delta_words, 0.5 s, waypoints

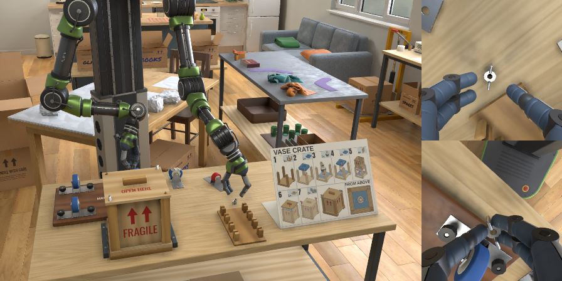R -337 872 1716, 0 100 0, 48 0 87, 6, tips 0 -13 145, 12 8 146, -12 13 147. L 117 894 1536, 0 100 0, 88 0 -48, 35, tips 0 26 146, 12 -26 147, -12 -26 146. Base. Camera 952, 1 40 92, 100 -2 0

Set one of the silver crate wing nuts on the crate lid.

R left 50 up 132 near 58 tipnear 1 cw 10 tipright 4 close 6t500510495i500493497m500489495 L right 0 close 1t500500500i500500500m500500500 B500500500
